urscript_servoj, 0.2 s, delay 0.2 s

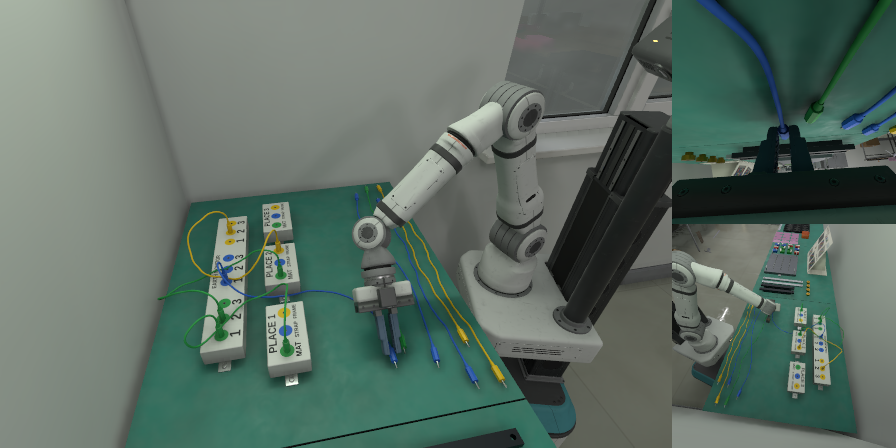R joints -30 18 112 62 55 64, 415 395 825, -21 72 -67, -96 -28 0, 12. Torso joints 247. Base. Camera 471 822 1424, 9 -81 -59, -99 -10 -1
servoj([-0.5303, 0.3154, 1.9624, 1.0769, 0.9622, 1.1175])
rq_move(228)
set_torso([0.247])
set_base([0.000, 0.000, 0.0000])

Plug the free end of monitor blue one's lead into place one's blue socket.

servoj([-0.5542, 0.2589, 1.8099, 0.8409, 1.0319, 1.2419])
rq_move(255)
